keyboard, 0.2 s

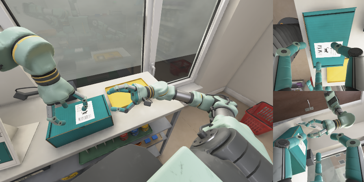R -98 295 304, -92 -16 -37, -15 -71 68, 74, tips 0 -46 147, 39 23 146, -39 23 147. L -256 324 255, -1 100 2, -77 -2 64, 76, tips 0 46 146, 40 -23 146, -40 -23 146. Base. Camera 1288, 0 65 76, 100 0 0

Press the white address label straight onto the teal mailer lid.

R> z2 L> a20 r19 s28 k1 e4
